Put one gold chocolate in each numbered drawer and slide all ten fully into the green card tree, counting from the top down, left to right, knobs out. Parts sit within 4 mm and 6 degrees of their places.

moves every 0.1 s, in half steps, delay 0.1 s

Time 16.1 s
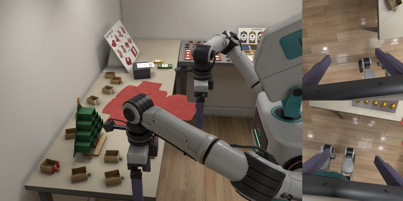C531 R542661488500600500513500599128e579607553 L489660397500600500514500599128e549606353

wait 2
R502502494498500499500
R506506487495500496500
R511508480490502492500e499504502
R515510473486502491500e501502503
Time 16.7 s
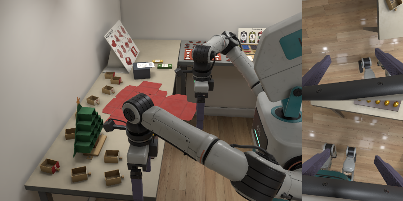C531 R543662486502600497514503599128e579607553 L489660397500600500514500599128e549606353

R518510466483502488500e501504504
R522510459478504484500e498508506
R526510450474506483500e497510508
R530506443471508480500e497510508
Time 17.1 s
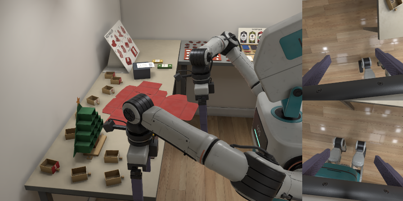C531 R548664478512598483517515597128e579608553 L489660397500600500514500599128e549606353

R530502436468512476500e497512508
R527496431465516473500e497514508
R525486426463518473500e497514509
R519476424462522470500e496516511
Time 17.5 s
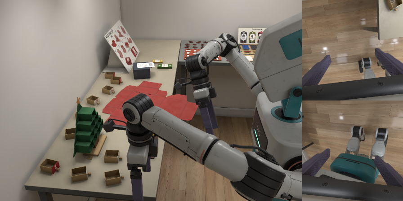C531 R554664464526587458531534589128e578610555 L489660397500600500514500599128e549606353

R511468424458528467500e498516512
R498462423458534463500e498518512
R483454427457538460500e498520512
R463450435458544456500e498522512
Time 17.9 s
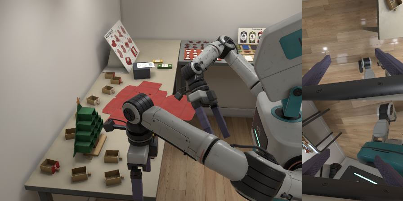C531 R555656447532561428560546566128e577614557 L489660397500600500514500599128e549606353

R442450447461550453500e499522515
R420458460464556450500e499522515
R398468476467562449500e503520516
R379480495472568451500e506514513
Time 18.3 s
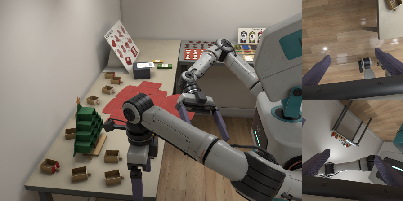C531 R541646436515528405592531523128e576618559 L489660397500600500514500599128e549606353

R368492515479570457500e511504510
R368498536486570466500e518492508
R374500555496570473500e525478506
R384500575505572480500e533468503
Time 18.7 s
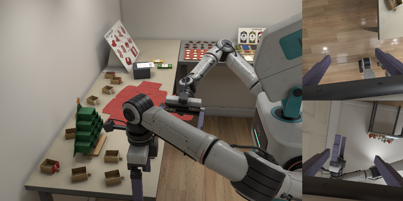C531 R513645441470517406595500470128e579619561 L489660397500600500514500599128e549606353

R399504593510570484500
R416514611514568484500e540464499
R434518626516570478500e541464497
R456524635512572470500e540468499
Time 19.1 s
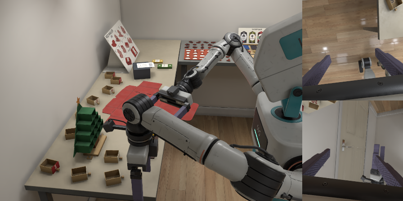C531 R492647462431530434567493426128e586612561 L489660397500600500514500599128e549606353

R475522637496574463500e534478501
R486514628470580456500e524490504
R496502606449582457500e513500506
R501494578438576464500e502508507
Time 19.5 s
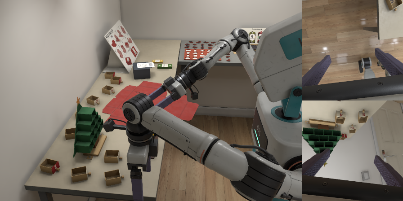C531 R487652491417550474511469405128e593608562 L489660397500600500514500599128e549606353

R503492560436572472500e497512508
R507494553437570474500e496514507
R512494551438568477500e496514507
R518496548439568480500e497514509
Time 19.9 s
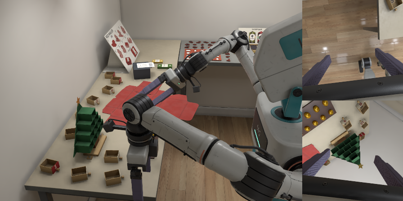C531 R488650504420560492456434440128e594610564 L489660397500600500514500599128e549607353

R523498544441568480500e497514509
R528502541443566481500e497514508
R531502538447564482500e499514508
R535502535451562481500e497512508
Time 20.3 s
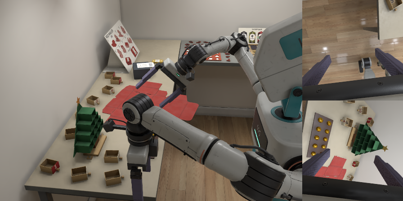C531 R494650514429570501430429502128e593613566 L489660397500600500514500599128e549606353

R538502532453562482500e498512506
R541502529458560481500e498512506
R542502527461558483500e498512506
R540502524463556483500e498510506
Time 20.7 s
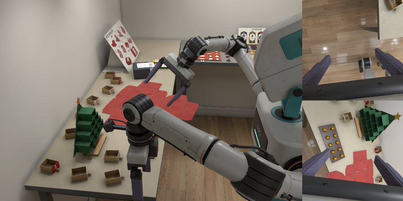C531 R502650520441581505435449555128e593616568 L489660397500600500514500599128e549606353

R541502522467554485500e500510506
R542500520472552484500e501508504
R540500518473548485500e499510504
R539498517477544486500e501510504
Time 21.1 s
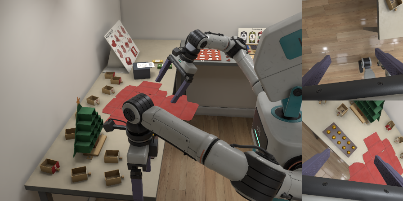C531 R512651525454588506460473587128e593619569 L489660397500600500514500599128e549606353

R537498515481540487500e501508504
R535498514483538488500e499508504
R532498513485534489500e501508504
R530498510487530489500e501506503
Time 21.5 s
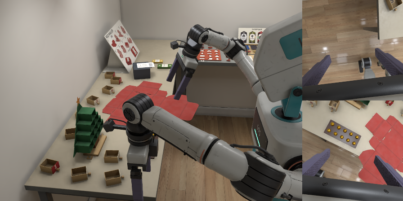C531 R520650529464593505486489598128e593621570 L489660397500600500514500599128e549606353

R527498509489528490500e499504502
R523498508491524490500e499504502
R519498506494518494500e501504503
R515498505496514494500
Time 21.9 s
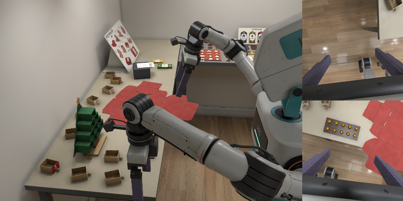C531 R525650531471596504505498600128e594622571 L489660397500600500514500599128e549606353

R513498504496512494500
R509498503497508497500
R504500501498504499500
R500500500500502500500
